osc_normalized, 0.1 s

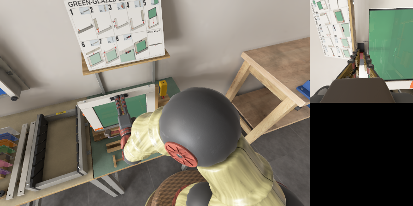R 544 175 303, 100 -1 -1, -1 -1 -100, 11. Base. Head -19 52. Camera 45 169 874, 59 -20 -78, -32 -95 0

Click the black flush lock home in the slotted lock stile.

[-0.024, 0.000, -0.003, 0.002, -0.021, -0.002, 1.00, 0.000, 0.000, 0.000, 0.000, 0.000]
